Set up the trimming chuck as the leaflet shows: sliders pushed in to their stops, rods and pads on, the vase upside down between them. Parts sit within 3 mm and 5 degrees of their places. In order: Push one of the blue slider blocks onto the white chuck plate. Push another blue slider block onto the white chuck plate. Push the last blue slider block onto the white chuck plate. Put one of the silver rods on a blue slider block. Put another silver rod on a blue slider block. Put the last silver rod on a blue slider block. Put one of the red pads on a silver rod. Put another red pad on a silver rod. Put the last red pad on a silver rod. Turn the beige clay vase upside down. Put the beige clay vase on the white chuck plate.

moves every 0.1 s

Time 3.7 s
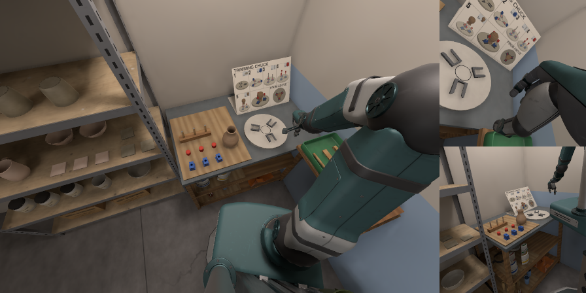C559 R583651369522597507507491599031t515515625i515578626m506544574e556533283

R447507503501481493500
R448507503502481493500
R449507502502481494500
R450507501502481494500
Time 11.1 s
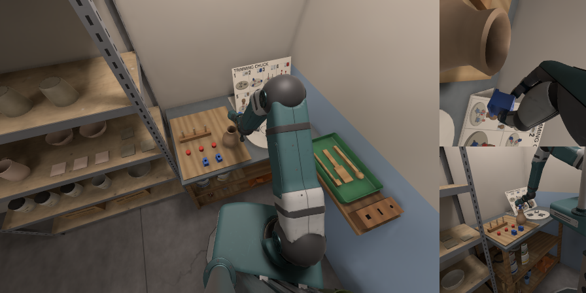C559 R528680415546558567417500556009t516530624i516563626m507545563e536567326

R535538511500507500500
R527542506500505500500
R517539501
R508531499
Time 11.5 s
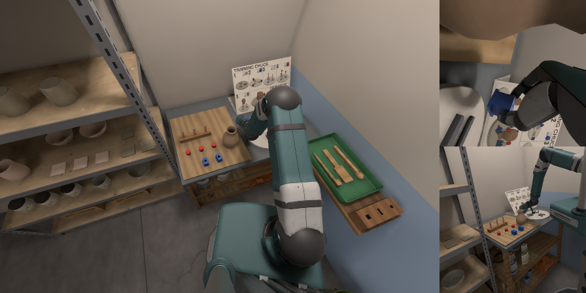C559 R540697418551559563422500562009t516530624i516563626m507545563e540581334

R503517498500500500500
hold
hold
hold
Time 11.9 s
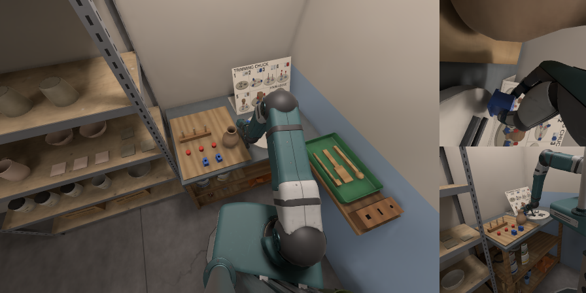C559 R541701418551558563422500563009t516530624i516563626m507545563e541585336

R500506501500500500500
R501511501
R502510501498501502500
R501504501496503504500
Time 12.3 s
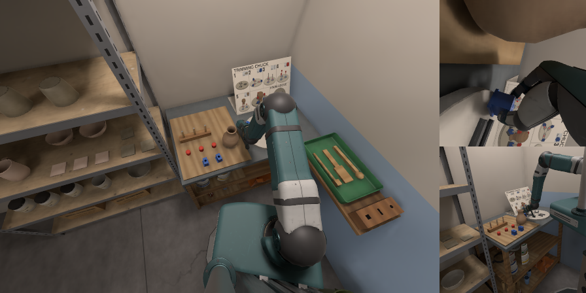C559 R541704418551560562423500563009t516530624i516563626m507545563e541588336

R501500501492505507500
R501498502489507510500
R501498502487509512500
R501497503487510512500
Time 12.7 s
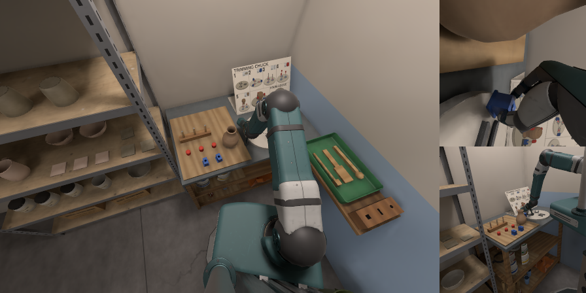C559 R542704418548574548429500570009t516530624i516563626m507545563e542584335

R501498503488511513500
R501498503490512513500
R501499502491513513500
R501498502491513512500
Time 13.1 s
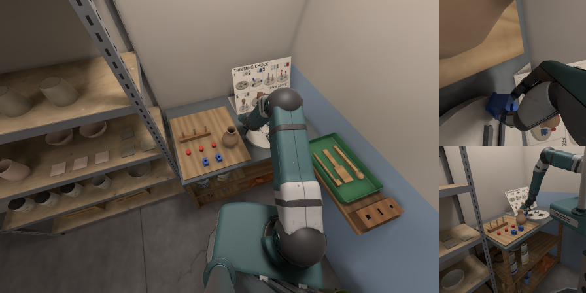C559 R542704419540587529442500582009t516530624i516563626m507545563e543582335

R501499502492514512500
R501499503493515512500
R502499502494515512500
R502499502495515512500
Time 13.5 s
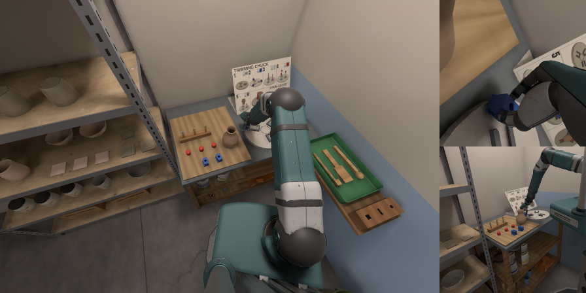C559 R542704419528595512460500592009t516530624i516563626m507545563e544582335

R502500502496516512500
R502500501497516512500
R503500501497516512500
R503500501498516512500
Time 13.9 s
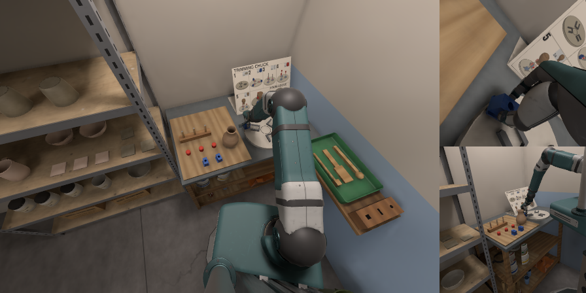C559 R542704419512599502482500598009t516530624i516563626m507545563e545582335

R502500500499516512500
R502500500500516511500
R503500500500516512500
R503501500501516512500
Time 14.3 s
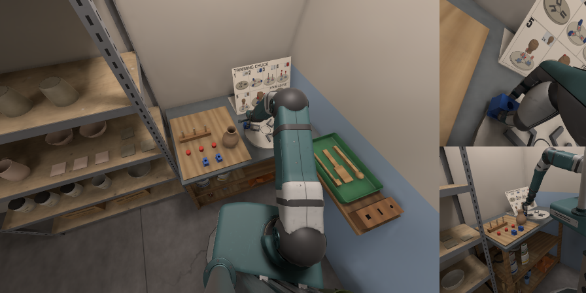C559 R542704419496600500506500600009t516530624i516563626m507545563e546583335

R502501499501515510500
R502500499501512509500
R501500500501507505500
hold
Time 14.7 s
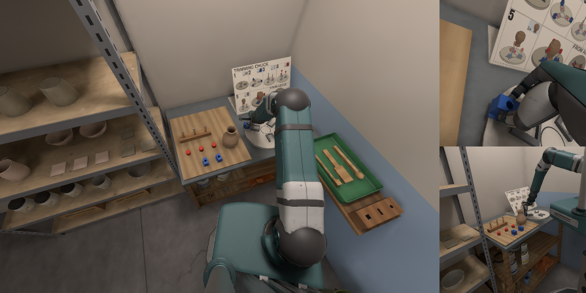C559 R543704419484599504523500597009t516530624i516563626m507545563e547582335

hold
hold
R501501499501504503500
R503502498502509506500
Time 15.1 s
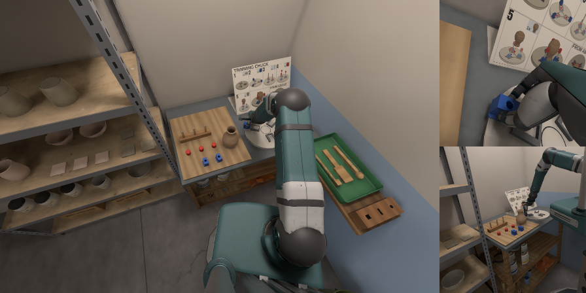C559 R543704419483598505525500597009t516530624i516563626m507545563e548582335

R504502498502511508500
R505502498503511508500
R506502498502508506500
R508502498501505503500
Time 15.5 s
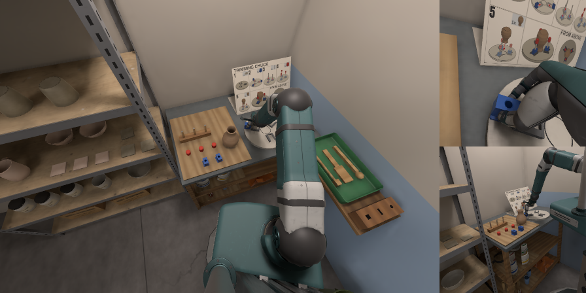C558 R544704418474596511538500592009t516530624i516563626m507545563e549582335

R512501498500502500500
R515501497499501498500
R517501497499500498500
R517501496499500498500
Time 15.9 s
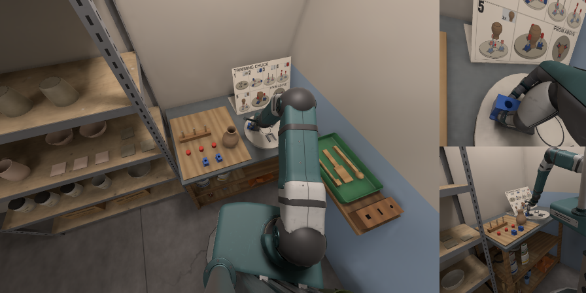C558 R550704418475596511540500591009t516530624i516563626m507545563e551582335

R517501496499500497500
R515501497
R513501498498500498500
R511501498
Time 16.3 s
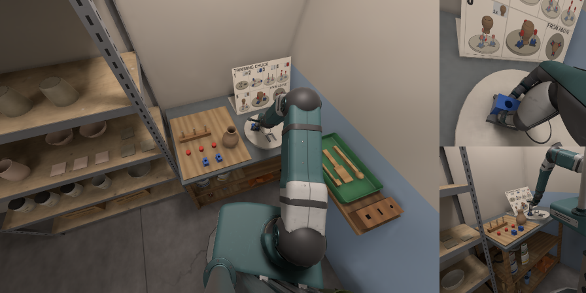C558 R556704416477597510541500591009t516530624i516563626m507545563e554581334

R507501498
R503501499500499499500
hold
hold
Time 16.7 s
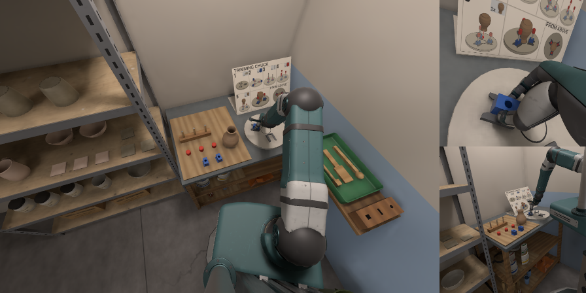C558 R558704416479597510540500592009t517530624i516563626m507545563e555581334

Rt500507499i500492498
R501500500t500502499i500497499
R501499500t500499500i500501500
R501496499t500497500i500503500
R502488498t500495500i500505500
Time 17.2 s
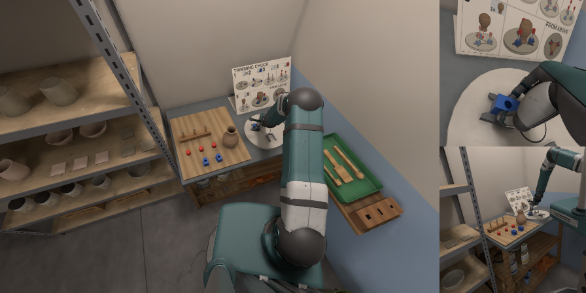C559 R558704416479597509540500592012t517528625i516565626m507545563e555581333

R502477495t499484500i500518499m500499505
R499467483500499499500t499481500i500524499m500498507
R495462471499497498500i500517499m500498507
R490463461499495497500i500506500m500500506
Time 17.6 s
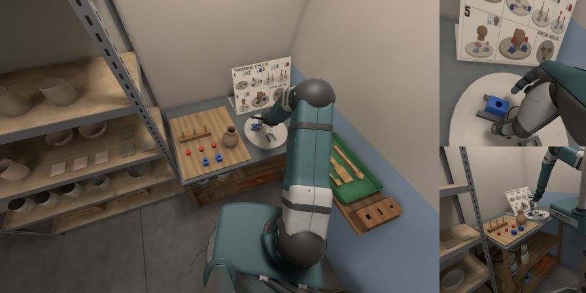C559 R557692409480598509539499592040t516510625i515587625m507543569e554569327

R484468455499493496500
R478475453498490495500i500499500m500501503
R472482452498488495500i500499500
R466488453498486495500
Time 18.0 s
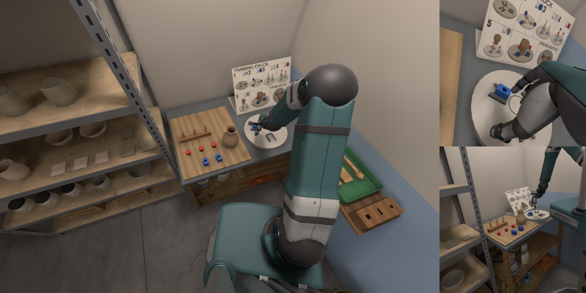C559 R550681390486599506526498596043t516507625i515587625m507544574e550553315

R461494455498485495500
R456500459498483495500
R452506463499481494500
R450511469499480494500
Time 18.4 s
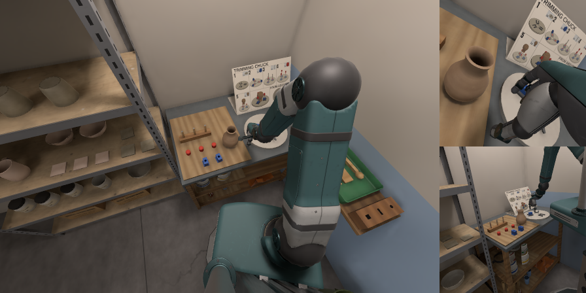C558 R534680373493600502503498600043t516507625i515586625m507544574e543547309

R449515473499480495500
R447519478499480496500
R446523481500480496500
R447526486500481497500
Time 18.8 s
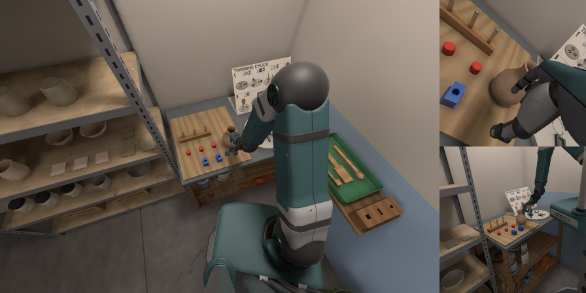C558 R514687363500600501475499597043t516507625i515586625m507544574e532551311

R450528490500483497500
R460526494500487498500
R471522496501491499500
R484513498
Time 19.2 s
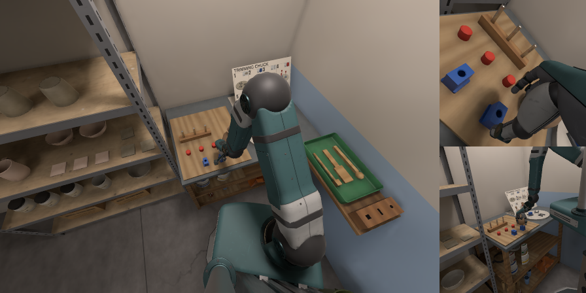C559 R499698361504600501457500590043t516507625i515586625m507544574e521559316

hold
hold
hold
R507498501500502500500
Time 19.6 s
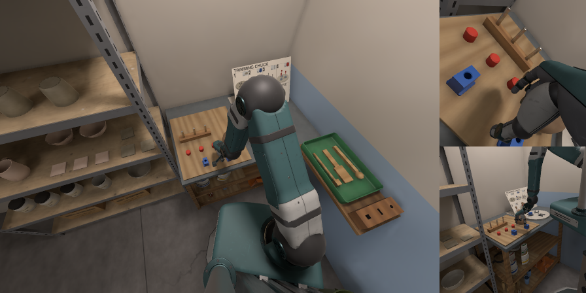C559 R497699360503600502456500590043t516507625i515586625m507544574e520561317

R516496502500504500500
R526496503500506500500
R531497504500508500500
R528501504500507500500
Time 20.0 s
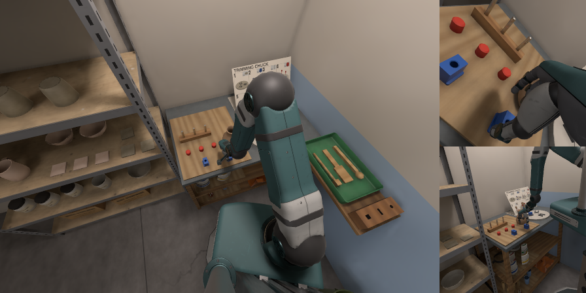C559 R506698362503600501463500593043t516507625i515586625m507544574e525559317

R522505503500505500500
R513505501
hold
R502500500500500500500
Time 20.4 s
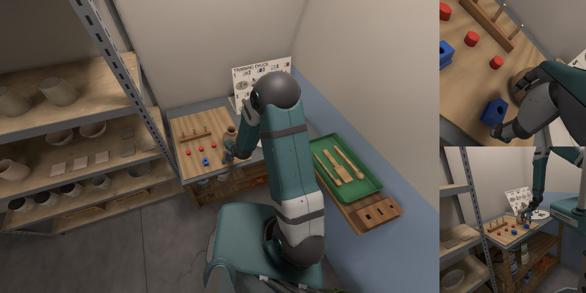C559 R512699362503600501468500595043t516507625i515586625m507544574e528560319

hold
hold
hold
R499505500501496498500t500504500i500495500
R499511500502493496500
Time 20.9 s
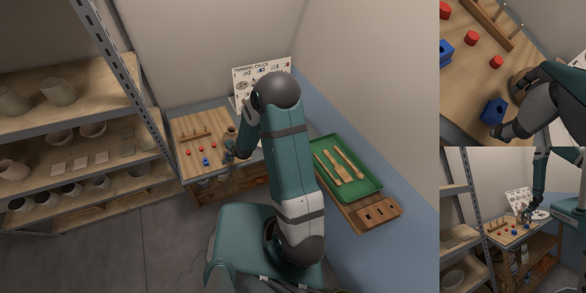C558 R512700362504600502466500594042t516508625i515585625m507544574e528561320

R499517500502493495500
R500519500501494496500t500499500i500499500
R500513500t500503500i500495500m500500499
Rt500502500i500499500m499500500
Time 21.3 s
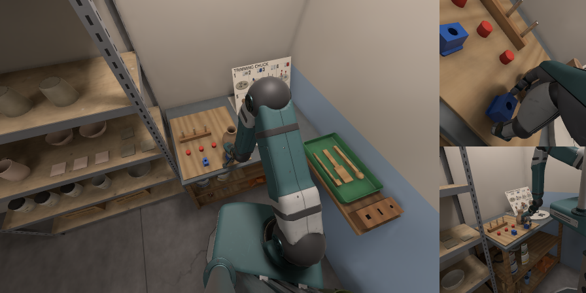C559 R512706362510599504458500591037t516510625i515581625m507544574e526566323

Rt500503500i500497500
R500500500t500501500i500502500m500500501
Rt500504500i500495500
Rt500504500
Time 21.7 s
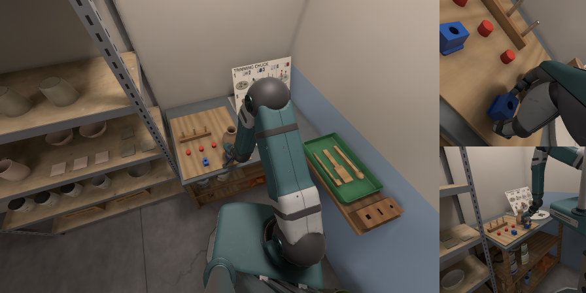C559 R512707362510599504458500591031t516514625i515577625m506544574e526567323

Rt500504500
Rt500504500i500495500
Rt500504500i500495500
Rt499504500i499495500
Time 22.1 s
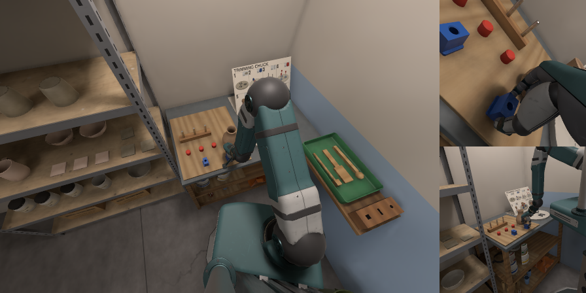C559 R512707362510599504458500591024t516519625i515572626m506544574e526567324

Rt499505500i499498500
Rt500503499i500497499
Rt501506498i502493498m500500497
Rt501508498i502490498
R500498500t501509499m500500497
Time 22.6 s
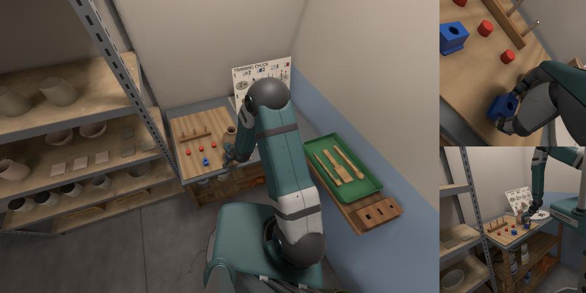C559 R512707362510599504458500591022t515520624i516570625m506544572e526567324

R504489501500501500500m500500497
R511479503500503500500m500500497
R525474507500507500500m500500497
R539475511500510500500m500500497
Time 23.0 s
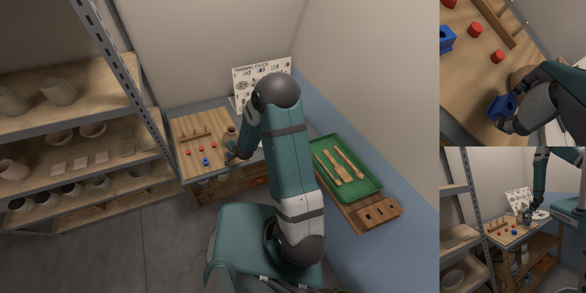C558 R517700364510599504463500593022t515520624i516570625m506544569e530560320

R549479514500512500500
R553484515500513500500m500500497
R556488516500514500500
R558492517500514500500m500500497
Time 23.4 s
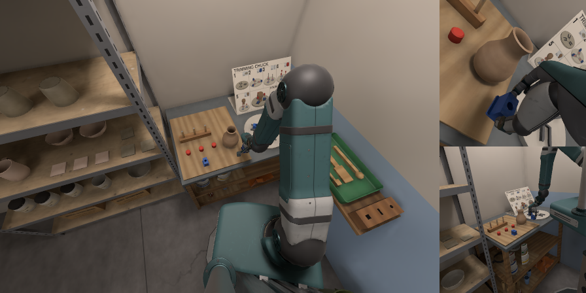C559 R537692370510599502481500598022t516520624i516570625m506544565e542555317

R559496517500514500500
R559500517500513499500
R558504516499512499500m500501499
R558507515500512499500
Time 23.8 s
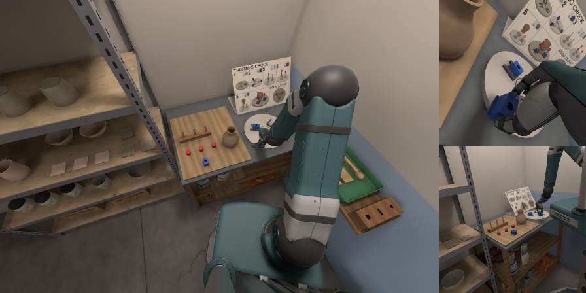C559 R560692377510599499499501600022t516520624i516570625m507544563e554556318

R556511515500512500500
R552515513500510500500
R540517510500507499500
R527516507501505499500
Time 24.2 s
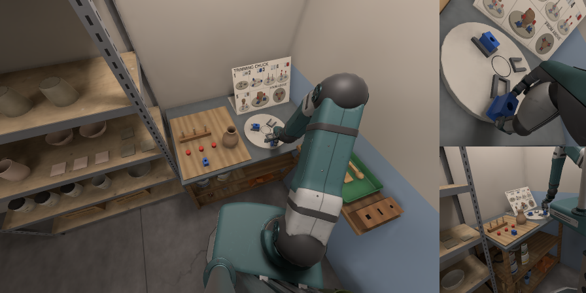C559 R579698382510599498514501599023t516520624i516570625m506545563e565563322

R514510503
R506504501
hold
hold
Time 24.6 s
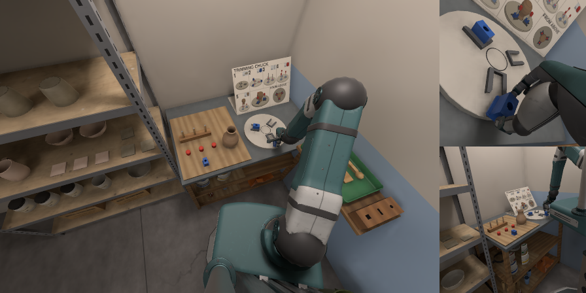C559 R583700383510599498516500599023t516520624i516570625m506545563e567566323

R500505502
R500510503
R500511503500499499500
R499507502500496497500
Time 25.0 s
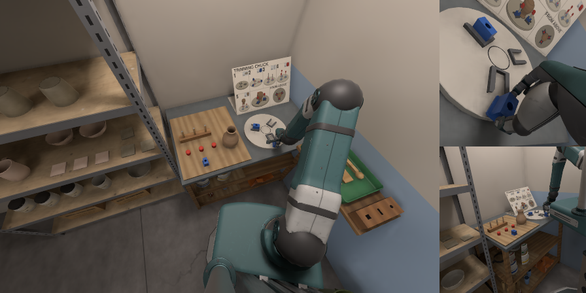C559 R583704384511599498515500599023t516520624i516570625m506545563e567569325

R498503500500492494500
R498501500499489492500
R498501500499487490500
R498501500500486489500
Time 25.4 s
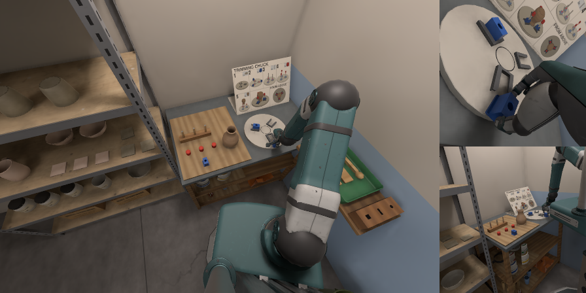C559 R583704385521598500501500600023t516520624i516570625m506545563e567570326

R497501498501485488500
R497501498501486488500
R498501499502486488500
R498501499502487488500
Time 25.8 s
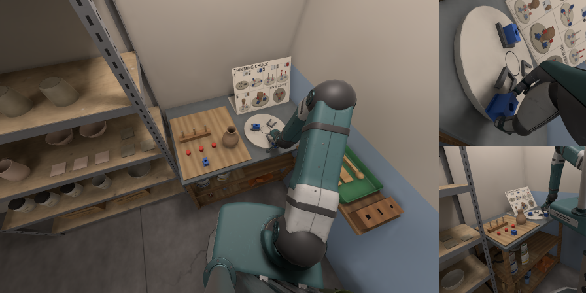C559 R582704384537593508480500598023t516520624i516570625m506545563e565570326

R498501499503488489500
R498501499503491491500
R499501499502495495500
hold
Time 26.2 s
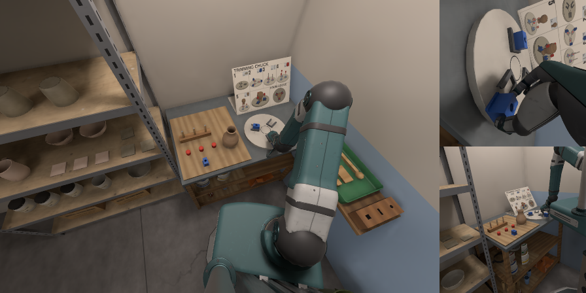C559 R582704384547587516467500595023t516520624i516570625m506545563e565572327

hold
R499500504500499499500
R498501508500498499500t502509498i500492498
R496501512
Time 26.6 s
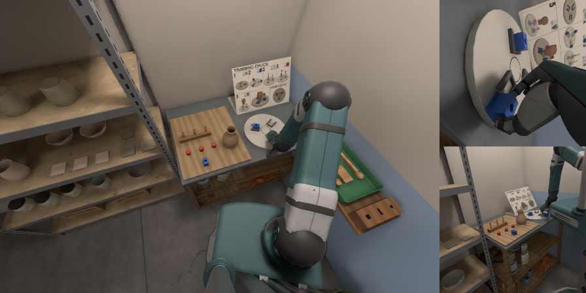C558 R582704386547586517466500594023t516520624i516570625m506545563e564572328

R495501514500499501500
R495500516499500502500
R494500518499500502500
R494500518500500502500
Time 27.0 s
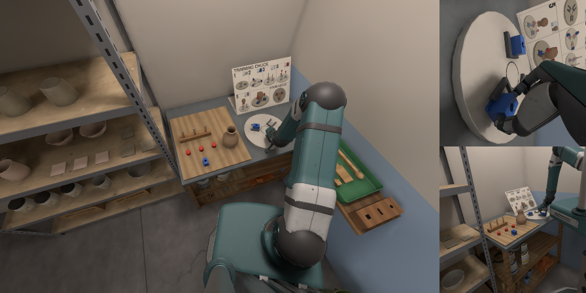C558 R579705392545588516465500594023t516520624i515570625m506545563e562573329

R495500516500500502500
R496500513
R496500510500500501500
R497500506
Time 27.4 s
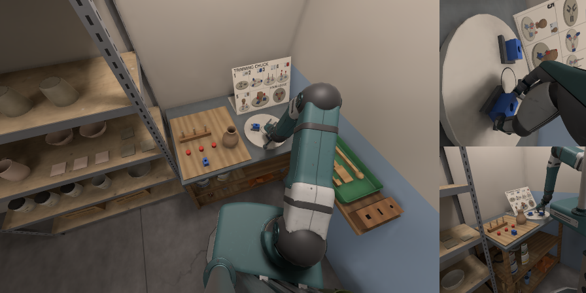C559 R578704398544589516465500594023t517520624i515570625m506545563e561575330

Rt500509499
R500500501500500500500
hold
R500500501
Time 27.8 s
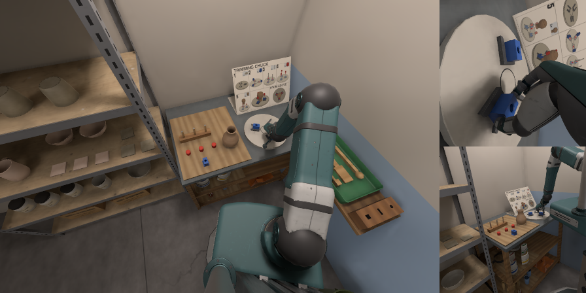C558 R577705398543589516465500594023t516519624i515569625m506545563e561575330

Rt501507499i501495499
Rt500502500i500498500
R500499501t500499500i500501500
R500498500t500497500i500503500
R499496500t500496500i500505500
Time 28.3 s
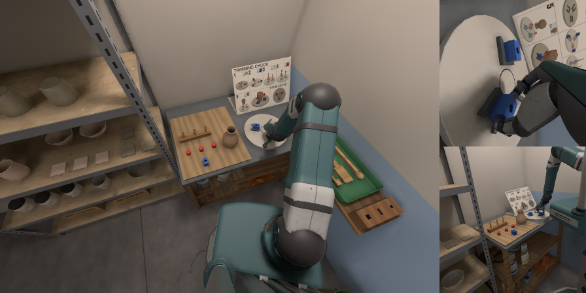C559 R577704398543589516465500594026t515517624i515571625m506545563e561575330

R496490497t500488500i500514501m500499505
R491483493500499501500t500490500i500513501m500499506
R479479483500499502500t500495500i500509500m500500506
R468479474500499505500m500500506
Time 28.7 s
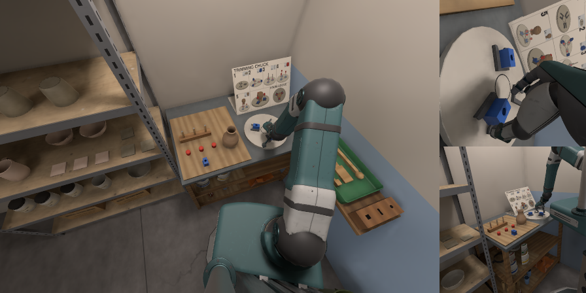C559 R573698395542589517464499593043t515507624i515585626m506544568e558568327

R460482470499500507500m500500505
R457485469499501509500i500501500m500500504
R454489470499502510500
R453491471499502511500
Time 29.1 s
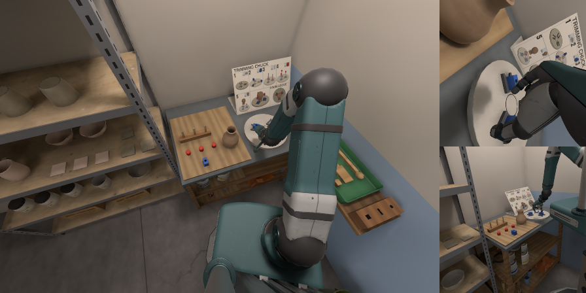C559 R556692382532594516466496594043t515507625i515586625m506544574e550559321

R451493472498502512500
R450494474497502512500
R449497475496502512500
R448499476496502513500
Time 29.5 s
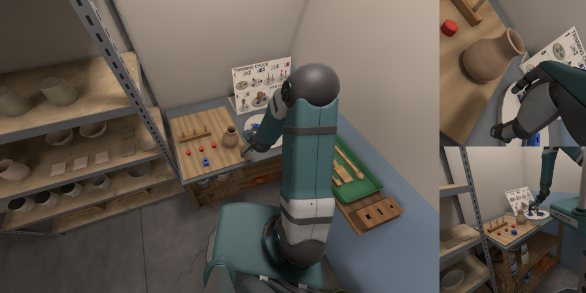C558 R535689371516598512469494595043t515507625i515586625m506544574e541554316

R446500478496502512500
R446501480496501512500
R446504481495500511500
R445506482495500510500
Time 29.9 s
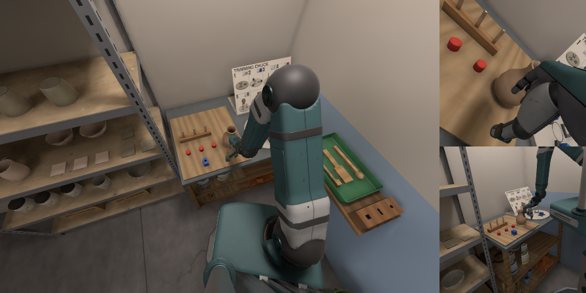C558 R514690362500600506472494596043t515507625i515586625m506544574e531553314

R444507484495499510500
R444509485495498509500
R445512487495498507500
R449514489496497506500
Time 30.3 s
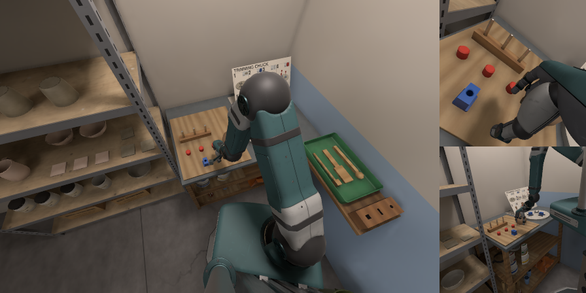C558 R491694356488599498470498596043t515507625i515586625m506544574e518557313

R459514493497498505500
R471513495498498503500
R484509497
hold
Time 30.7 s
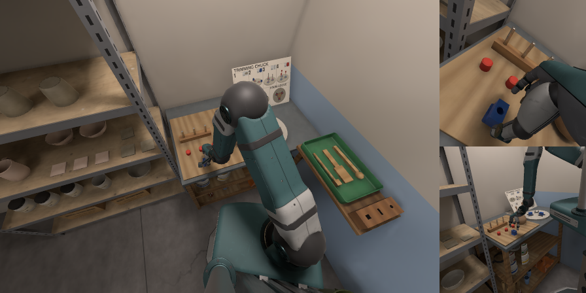C559 R479699354484599494468500595043t515507625i515586625m506544574e511562313

hold
hold
R500507500t500504500i500495500
R500515500
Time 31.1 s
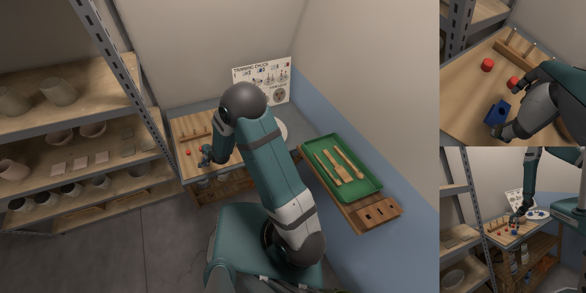C558 R478700354484599495468500595041t515508625i515585625m506544574e510563314

R500518500t500504500
R500516500i500498500
R500510499t500506500i501494500m500500498
R500504500t500501500i500498500m500499500
